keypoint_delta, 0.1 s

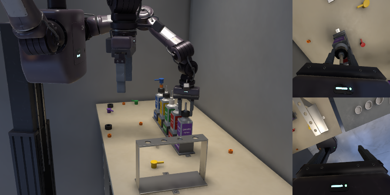R -55 185 739, 0 100 0, -8 0 -100, 110. L 180 448 1222, 0 100 0, -97 0 25, 38. Base. Camera 634, 0 29 96, 100 -1 0

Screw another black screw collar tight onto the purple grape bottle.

R501500500499500500499500500 L500501500489500504515499496 B500500500
